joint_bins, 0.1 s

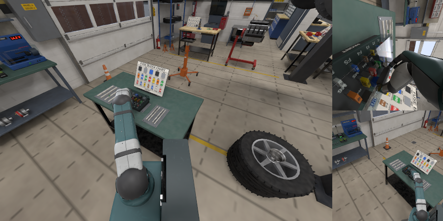R joints 73 69 54 1 -59, 285 -791 109, -35 -61 -71, 87 -50 0, 37, tips 15 10 125, 15 79 125, 6 45 63. Torso joints 745. Base. Head -90 47. Camera -60 92 817, 0 -69 -73, -100 0 0

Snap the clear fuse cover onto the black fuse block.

128 129 128 127 128 56 128 128 128 128 128 128 128 128 128 128 128 128 128 128 128
